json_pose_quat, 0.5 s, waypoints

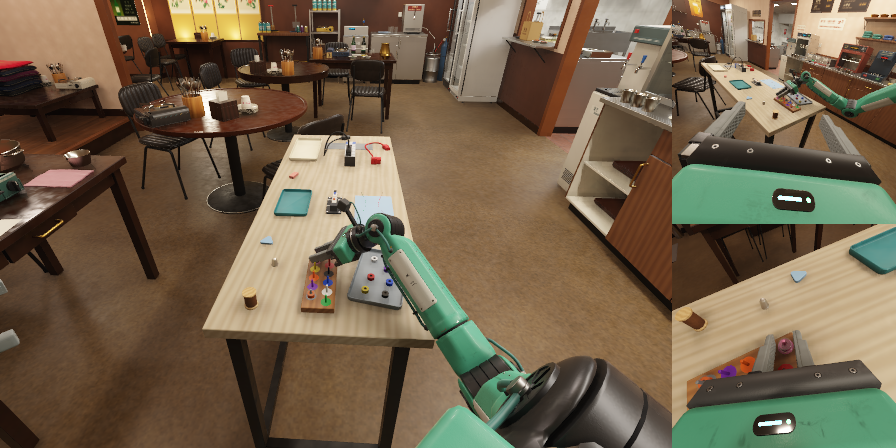R 673 -488 40, 73 38 -57, 46 -89 0, 27. L 643 64 253, 4 -100 -7, -100 -4 -1, 110. Camera 122 -61 597, 62 -56 -55, -67 -75 0
{"right": {"position": [0.673, -0.488, 0.040], "rotation": [0.110, -0.862, -0.210, -0.449], "gripper": 0.027}, "left": {"position": [0.643, 0.064, 0.253], "rotation": [0.468, 0.525, -0.510, 0.495], "gripper": 0.110}}

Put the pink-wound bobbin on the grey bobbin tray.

{"right": {"position": [0.673, -0.489, 0.034], "rotation": [0.109, -0.861, -0.210, -0.450]}, "left": {"rotation": [0.468, 0.525, -0.510, 0.496]}}
